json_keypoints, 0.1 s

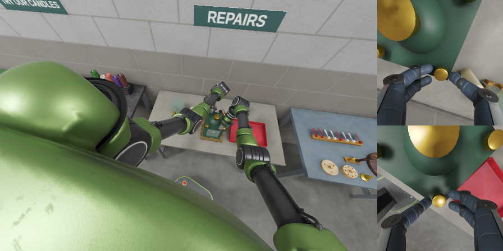R 590 51 207, 8 -3 -100, 94 -34 8, 28, tips 0 -23 145, 12 22 146, -12 22 146. L 654 215 207, 5 -7 -100, -59 80 -8, 28, tips 0 23 145, 12 -22 146, -12 -22 146. Base. Camera 92 36 1018, 40 26 -88, 54 -84 0
{"right": {"points": [580.6, 54.5, 326.2, 567.3, 59.3, 204.6, 612.5, 42.9, 208.6], "thumb": [0.0, -23.4, 145.1], "index": [11.5, 22.1, 146.4], "middle": [-11.5, 21.9, 146.4]}, "left": {"points": [648.1, 223.5, 326.5, 639.9, 234.5, 204.9, 668.1, 196.4, 208.9], "thumb": [0.0, 23.1, 145.2], "index": [11.5, -21.6, 146.2], "middle": [-11.5, -21.6, 146.1]}, "base": [0.0, 0.0, 0.000]}

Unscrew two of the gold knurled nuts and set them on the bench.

{"right": {"points": [583.2, 58.5, 325.7, 575.7, 72.2, 204.3, 599.8, 30.6, 207.7], "thumb": [0.0, -23.1, 145.2], "index": [11.5, 21.6, 146.5], "middle": [-11.5, 22.3, 146.5]}, "left": {"points": [652.5, 225.0, 326.0, 653.4, 240.3, 204.6, 650.5, 192.9, 207.9], "thumb": [0.0, 22.5, 145.1], "index": [11.5, -21.7, 146.2], "middle": [-11.5, -21.3, 146.0]}, "base": [0.1, 0.1, 0.000]}
